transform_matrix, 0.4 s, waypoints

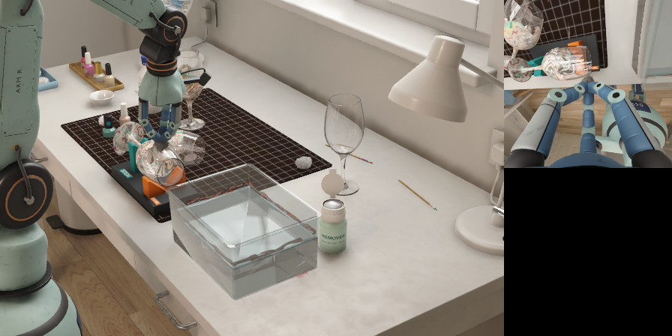R 319 151 189, 1 18 -98, -63 -76 -14, 0, tips 0 -7 148, 5 3 148, -9 7 149. Base. Camera -274 -1229 878, 45 77 -46, 86 -52 -3
matrix: 0.775 -0.632 0.006 0.319 -0.622 -0.761 0.181 0.151 -0.110 -0.144 -0.983 0.189; gripper: 0.000; thumb: 0.000 -0.007 0.148; index: 0.005 0.003 0.148; middle: -0.009 0.007 0.149
base: 0.000 0.000 0.000

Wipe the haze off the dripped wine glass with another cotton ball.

matrix: 0.774 -0.633 0.001 0.316 -0.618 -0.756 0.213 0.167 -0.134 -0.166 -0.977 0.165; thumb: 0.000 0.002 0.144; index: -0.004 -0.002 0.143; middle: 0.002 -0.001 0.143
